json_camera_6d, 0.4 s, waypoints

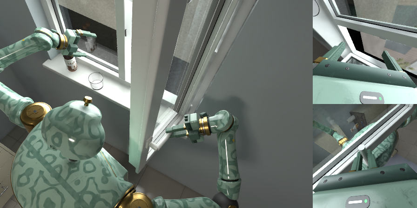R 53 112 820, -93 21 31, 35 75 56, 16. L -325 -281 1009, 64 -10 77, 57 -61 -55, 110. Camera 1191, 12 -52 -84
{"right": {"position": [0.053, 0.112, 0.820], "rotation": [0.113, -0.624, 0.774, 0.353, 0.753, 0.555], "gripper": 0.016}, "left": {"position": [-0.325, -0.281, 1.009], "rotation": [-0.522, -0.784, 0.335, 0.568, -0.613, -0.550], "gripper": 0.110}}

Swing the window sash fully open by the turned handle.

{"right": {"position": [0.054, 0.124, 0.816], "rotation": [0.099, -0.630, 0.770, 0.376, 0.740, 0.557], "gripper": 0.000}, "left": {"position": [-0.326, -0.278, 1.005], "rotation": [-0.522, -0.786, 0.331, 0.566, -0.610, -0.555], "gripper": 0.110}}
